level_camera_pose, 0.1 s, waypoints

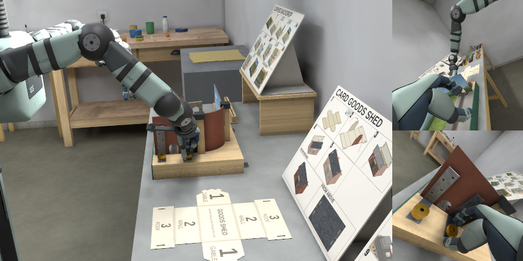R -54 524 1212, -3 99 11, 25 -10 96, 34, tips 13 16 104, 20 63 106, 6 63 105, -8 34 55. L -241 398 1423, -4 89 -44, -58 34 74, 39, tips 13 -13 105, 20 -65 106, 5 -65 106, -8 -34 56. Base. Camera 590, -2 35 94, 100 5 0
R487631553497599511525490596034t500500500i500500500m500500500r500500500 L440600606496589456442534574039t500500500i500500500m500500500r500500500 B500500500

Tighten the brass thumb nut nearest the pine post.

R487631553497599511526490596024t500505500i500494500m500495500r500500499 L440600605496590456442534574040t500501500i501500500
